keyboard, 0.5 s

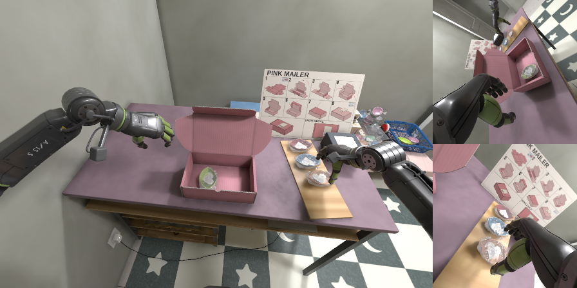R 393 543 415, 1 100 3, -1 -3 100, 87, tips 15 -4 125, 21 97 126, 4 97 125, -13 98 122, -27 96 107. L -183 418 408, -8 94 34, -97 0 -22, 50, tips 15 -14 124, 21 -79 126, 4 -79 125, -13 -80 122, -28 -82 109. Base. Head 3 46. Camera 1430, 0 71 70, 100 -1 0

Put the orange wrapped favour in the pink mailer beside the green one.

R> a1 f51 s6
